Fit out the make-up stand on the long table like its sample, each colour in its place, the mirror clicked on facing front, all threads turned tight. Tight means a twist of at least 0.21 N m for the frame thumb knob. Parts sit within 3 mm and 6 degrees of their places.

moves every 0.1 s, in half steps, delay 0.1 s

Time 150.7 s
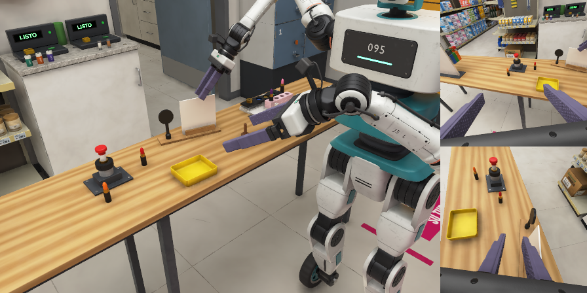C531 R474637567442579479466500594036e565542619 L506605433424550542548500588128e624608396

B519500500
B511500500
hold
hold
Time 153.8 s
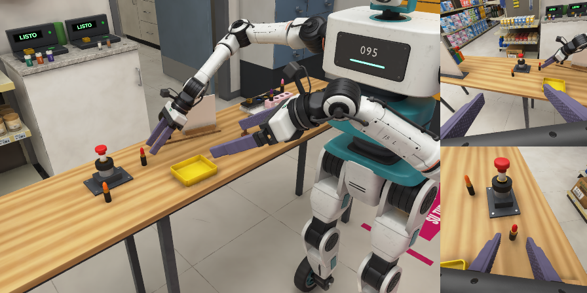C531 R431671531438574476465500594055e517588598 L501605429424550541548500588128e617608390

hold
R489510495
R476520489
R470524488
R470524488
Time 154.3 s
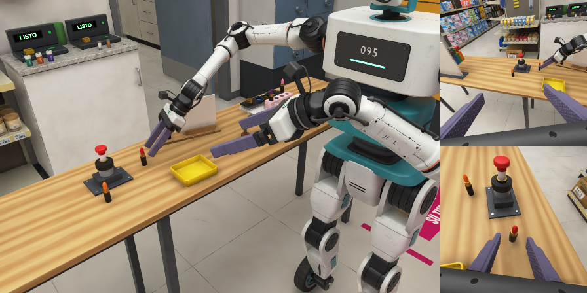C531 R429673530438575476465500594055e516590596 L501605429424550541548500588128e617608390

R472522488
R478518490
R487510494
hold
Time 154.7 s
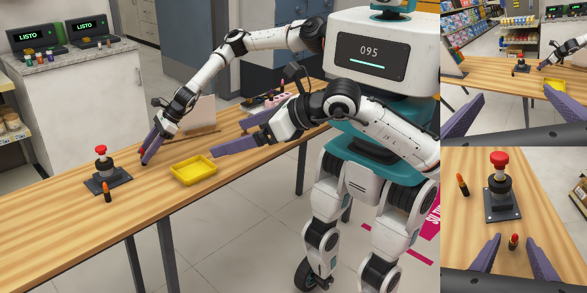C531 R422678527438575476465500594055e513595591 L501605429424550541548500588128e617608390

R500500500
hold
R500500500500500500460
R500500500500500500460
R500500500500500500460
hold
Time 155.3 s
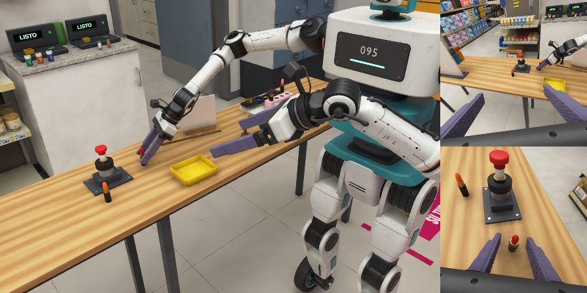C531 R422679527438574476465500594055e513596590 L501605429424550541548500588128e617608390

R500500500500500500465
hold
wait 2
R500496500
R500480500
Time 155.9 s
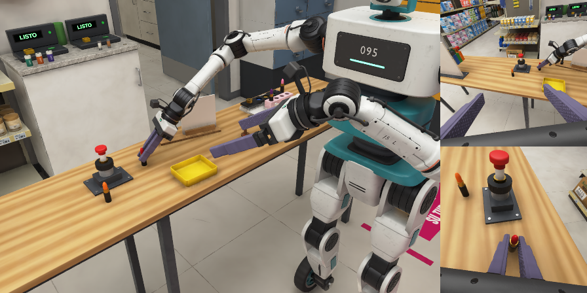C531 R422679527438574476465500594019e513596590 L501605429424550541548500588128e617608390

R500458500
R502434501
R502418501
R500406500
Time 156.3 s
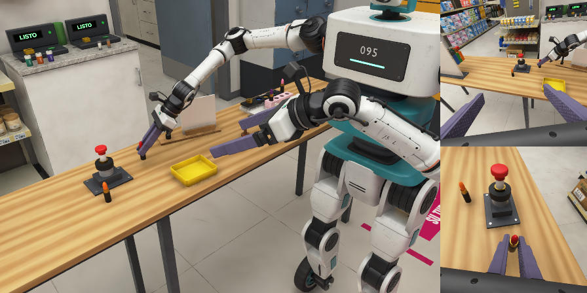C531 R422670527437574476465500594019e514592593 L501605429424550541548500588128e617608390

R500404500
R500408500
R500418500
R500438500
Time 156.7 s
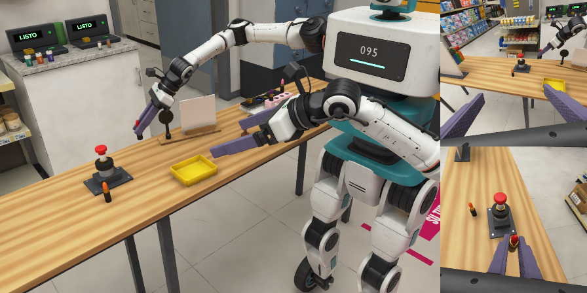C531 R422649527438574476465500594019e516586597 L501605429424550541548500588128e617608390

R500458500
R498478499
hold
R500500500
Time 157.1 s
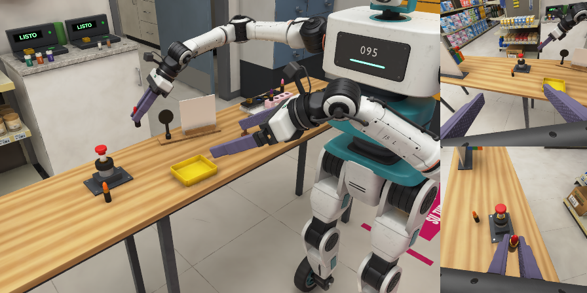C531 R422638527438574476465500594019e516584597 L501605429424550541548500588128e617608390

hold
B499500500
B496500500
B490500500
B482500500
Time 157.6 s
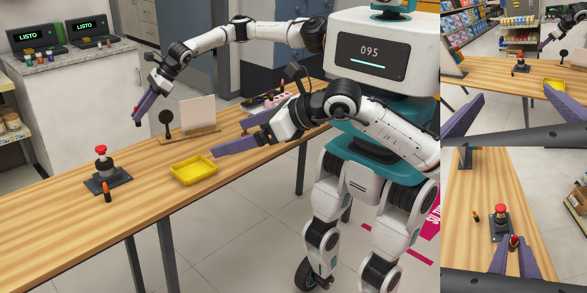C531 R423639528438575476465500594019e517584598 L501605430424550541548500588128e617608391

R502498501499500502500 B475500500
B469500500
B462500500
B456500500
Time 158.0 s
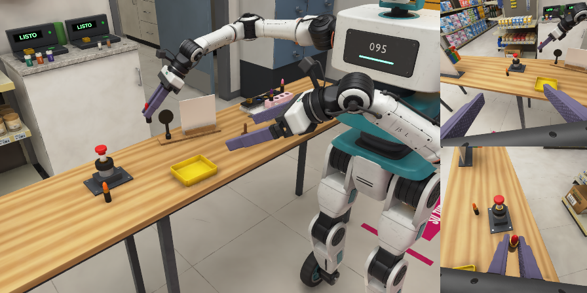C531 R431639534437574476465500594019e525584605 L509605436424550542548500588128e625608397

B451500500
B447500499
B442500499
B438500500
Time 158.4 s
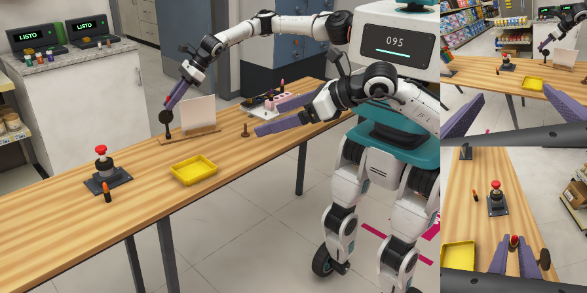C531 R450639550437574476465500594019e542584618 L528605452424550542548500588128e642608411

B435500500
B433500500
B431500500
B430500500
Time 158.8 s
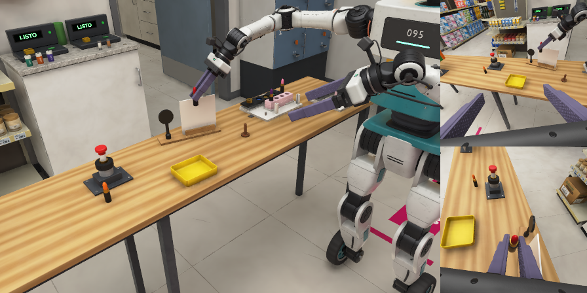C531 R473639569437574476465500594019e564584637 L551605471424550542548500588128e664608429

B430500500
B431500500
B432500499
B434500499
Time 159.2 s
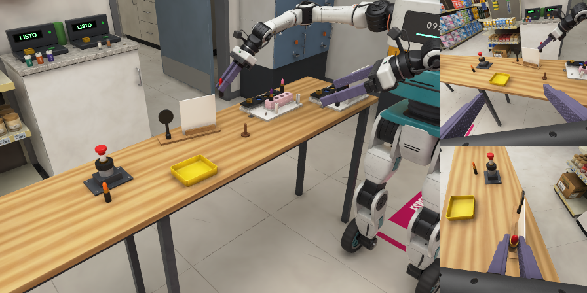C531 R497638589437574476465500594019e589584657 L575605491424550542548500588128e688608449

B437500500
B441500500
B445500500
B449500500
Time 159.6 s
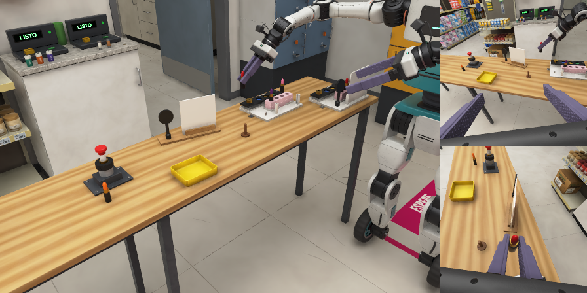C531 R516638605437574476465500594019e611584675 L595605507424550542548500588128e710608468

B454500500
B460500500
B467500500
B473500500
